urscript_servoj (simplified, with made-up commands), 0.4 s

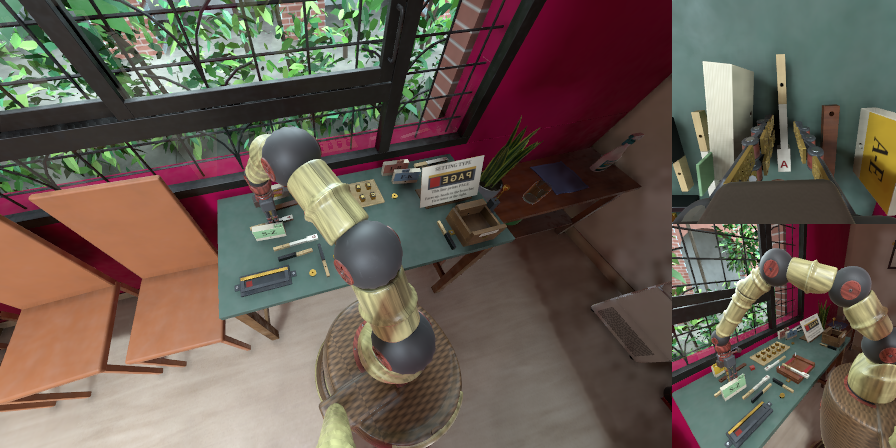R joints -10 37 28 74 0 40 -72, 687 112 26, 1 0 -100, 99 -15 1, 32. Torso joints 247. Base. Camera 42 160 905, 47 -26 -84, -48 -88 0
servoj([-0.1669, 0.6503, 0.4840, 1.2949, 0.0018, 0.6979, -1.2560])
rq_move(194)
set_torso([0.247])
set_base([0.000, 0.000, 0.0000])

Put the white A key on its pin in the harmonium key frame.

servoj([-0.1677, 0.6497, 0.4842, 1.2955, 0.0023, 0.6978, -1.2554])
rq_move(240)
